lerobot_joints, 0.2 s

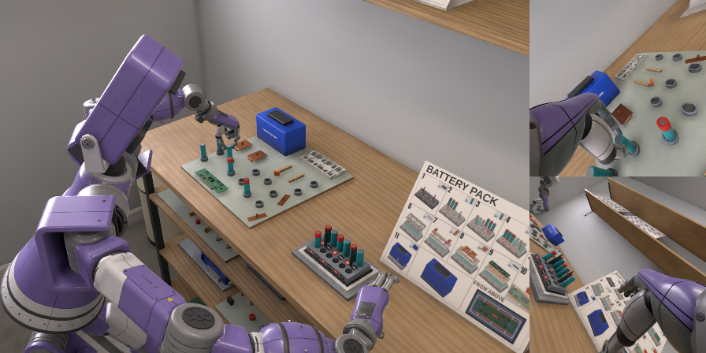R joints 111 54 -110 63 18 47 50, 657 -246 151, 56 48 -68, 21 71 68, 96, tips 15 -12 123, 21 106 124, 4 106 125, -13 107 122. L joints 142 116 -117 100 79 -53 -1, 343 586 73, -1 0 -100, -98 -22 1, 7, tips 15 -30 124, 16 -59 125, 7 -44 72, -10 -40 63. Torso joints 438. Base. Camera 367 -1087 1105, 4 82 -57, 100 -8 -3
{"right_j1.pos": 111.1, "right_j2.pos": 54.1, "right_j3.pos": -109.6, "right_j4.pos": 63.2, "right_j5.pos": 18.4, "right_j6.pos": 47.1, "right_j7.pos": 50.4, "right_grip.pos": 100, "right_thumb_x.pos": 15.0, "right_thumb_y.pos": -12.1, "right_thumb_z.pos": 123.1, "right_index_x.pos": 21.1, "right_index_y.pos": 105.7, "right_index_z.pos": 124.2, "right_middle_x.pos": 4.0, "right_middle_y.pos": 106.4, "right_middle_z.pos": 125.3, "right_ring_x.pos": -12.5, "right_ring_y.pos": 106.8, "right_ring_z.pos": 121.6, "left_j1.pos": 141.7, "left_j2.pos": 116.3, "left_j3.pos": -117.0, "left_j4.pos": 100.0, "left_j5.pos": 79.1, "left_j6.pos": -52.5, "left_j7.pos": -1.3, "left_grip.pos": 7, "left_thumb_x.pos": 14.7, "left_thumb_y.pos": -29.6, "left_thumb_z.pos": 124.1, "left_index_x.pos": 15.7, "left_index_y.pos": -58.8, "left_index_z.pos": 125.2, "left_middle_x.pos": 6.7, "left_middle_y.pos": -44.0, "left_middle_z.pos": 71.5, "left_ring_x.pos": -9.9, "left_ring_y.pos": -40.5, "left_ring_z.pos": 63.2, "t1.pos": 438.2, "forward.pos": 0.0, "left.pos": 0.0, "turn_left.pos": 0.0}

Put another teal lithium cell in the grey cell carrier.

{"right_j1.pos": 111.1, "right_j2.pos": 54.1, "right_j3.pos": -109.6, "right_j4.pos": 63.2, "right_j5.pos": 18.4, "right_j6.pos": 47.1, "right_j7.pos": 50.4, "right_grip.pos": 100, "right_thumb_x.pos": 14.9, "right_thumb_y.pos": -12.0, "right_thumb_z.pos": 123.1, "right_index_x.pos": 21.1, "right_index_y.pos": 105.6, "right_index_z.pos": 124.3, "right_middle_x.pos": 3.9, "right_middle_y.pos": 106.3, "right_middle_z.pos": 125.3, "right_ring_x.pos": -12.6, "right_ring_y.pos": 106.7, "right_ring_z.pos": 121.6, "left_j1.pos": 141.6, "left_j2.pos": 116.3, "left_j3.pos": -116.4, "left_j4.pos": 100.1, "left_j5.pos": 79.2, "left_j6.pos": -53.0, "left_j7.pos": -1.3, "left_grip.pos": 0, "left_thumb_x.pos": 15.9, "left_thumb_y.pos": -37.3, "left_thumb_z.pos": 122.2, "left_index_x.pos": 16.7, "left_index_y.pos": -52.3, "left_index_z.pos": 123.3, "left_middle_x.pos": 6.7, "left_middle_y.pos": -44.0, "left_middle_z.pos": 68.5, "left_ring_x.pos": -9.9, "left_ring_y.pos": -40.5, "left_ring_z.pos": 60.2, "t1.pos": 438.2, "forward.pos": 0.0, "left.pos": 0.1, "turn_left.pos": 0.0}
